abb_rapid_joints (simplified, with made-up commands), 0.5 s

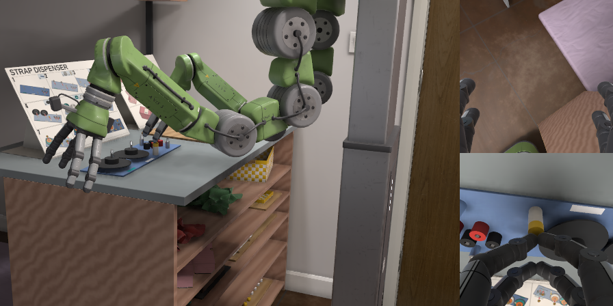R joints -12 0 34 94 137 125 46, 576 -90 71, 47 10 -88, -22 98 0, 0, tips 18 -5 147, 18 9 147, -18 5 147, -18 -6 147. L joints 45 -13 70 73 131 134 -128, 424 542 133, 30 30 -91, 82 -57 8, 126, tips 18 74 147, 18 -74 147, -18 -74 147, -18 74 147. Torso joints 670. Base. Camera -258 1430 449, 34 -91 -24, -93 -36 3
T_ROB_R: MoveAbsJ [-12.0,0.5,34.2,93.9,136.7,124.5,45.9], v10, fine, tool0;
T_ROB_R: g_MoveTo 0.0;
T_ROB_R: Set_thumb [17.8,-5.1,146.9];
T_ROB_R: Set_index [18.4,8.8,146.8];
T_ROB_R: Set_middle [-18.4,5.2,147.3];
T_ROB_R: Set_ring [-18.4,-6.3,147.1];
T_ROB_L: MoveAbsJ [45.1,-12.6,70.0,73.0,130.8,133.5,-128.3], v10, fine, tool0;
T_ROB_L: g_MoveTo 126.1;
T_ROB_L: Set_thumb [18.4,74.0,146.6];
T_ROB_L: Set_index [18.4,-74.1,146.5];
T_ROB_L: Set_middle [-18.4,-74.1,146.5];
T_ROB_L: Set_ring [-18.4,74.1,146.5];
Set_torso [669.7];
Set_base [0.0,0.0,0.0];

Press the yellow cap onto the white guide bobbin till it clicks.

T_ROB_R: MoveAbsJ [-11.3,0.5,35.9,93.6,134.7,127.7,44.4], v20, fine, tool0;
T_ROB_R: Set_thumb [18.1,1.7,144.0];
T_ROB_R: Set_index [18.4,0.8,143.7];
T_ROB_R: Set_middle [-18.4,-3.9,143.1];
T_ROB_R: Set_ring [-18.4,2.7,143.1];
T_ROB_L: MoveAbsJ [45.0,-12.6,70.1,72.9,130.7,133.7,-128.4], v10, fine, tool0;
